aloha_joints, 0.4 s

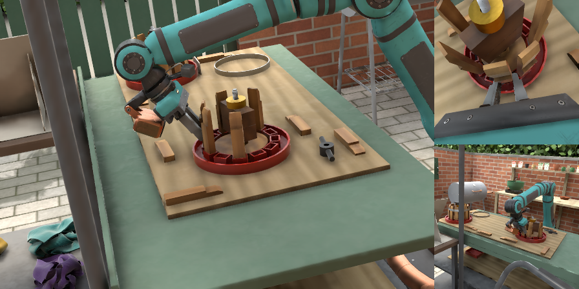R joints -13 22 80 8 111 14, 728 189 72, -56 0 -83, -1 100 0, 25. Base. Camera 521 1639 711, 11 -90 -42, -99 -6 -12
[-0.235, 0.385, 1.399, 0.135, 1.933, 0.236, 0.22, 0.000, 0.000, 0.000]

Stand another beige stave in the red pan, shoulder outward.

[-0.236, 0.383, 1.407, 0.132, 1.919, 0.235, 0.00, 0.000, 0.000, 0.000]
